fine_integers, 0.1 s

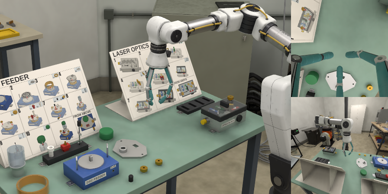R 546 155 136, 3 3 -100, -99 16 -2, 34, tips 0 -23 199, 20 11 199, -20 12 200. Base. Camera -775 1224 946, 72 -56 -42, -61 -79 1
54590,15452,13590,-20138,23573,118,3357,0,-2301,19931,2002,1137,19939,-2007,1226,19979,0,0,0

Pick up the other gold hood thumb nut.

55036,17891,13600,-22661,21785,-43,3369,0,-2287,19940,2013,1114,19970,-1983,1263,19972,0,-7,3
